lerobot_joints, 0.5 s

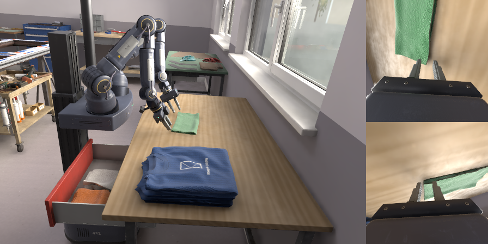R joints -44 58 -40 136 -24 -36 -127, 401 -109 836, 50 19 -85, 6 97 25, 28. L joints 11 45 12 130 32 -30 -138, 437 147 834, 49 -14 -86, -86 6 -51, 30. Torso joints 541. Base. Camera 424 -1348 1421, 4 91 -41, 100 -1 7
{"right_j1.pos": -43.6, "right_j2.pos": 57.8, "right_j3.pos": -40.4, "right_j4.pos": 136.4, "right_j5.pos": -24.4, "right_j6.pos": -35.8, "right_j7.pos": -127.5, "right_grip.pos": 26, "left_j1.pos": 11.0, "left_j2.pos": 45.3, "left_j3.pos": 12.1, "left_j4.pos": 130.3, "left_j5.pos": 31.6, "left_j6.pos": -30.1, "left_j7.pos": -138.4, "left_grip.pos": 27, "t1.pos": 540.5, "forward.pos": 0.0, "left.pos": 0.0, "turn_left.pos": 0.0}

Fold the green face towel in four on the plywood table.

{"right_j1.pos": -43.7, "right_j2.pos": 57.7, "right_j3.pos": -40.5, "right_j4.pos": 136.8, "right_j5.pos": -24.3, "right_j6.pos": -36.1, "right_j7.pos": -127.6, "right_grip.pos": 25, "left_j1.pos": 11.3, "left_j2.pos": 45.1, "left_j3.pos": 12.3, "left_j4.pos": 131.1, "left_j5.pos": 31.1, "left_j6.pos": -30.6, "left_j7.pos": -138.0, "left_grip.pos": 27, "t1.pos": 540.9, "forward.pos": 0.1, "left.pos": 0.0, "turn_left.pos": 0.0}
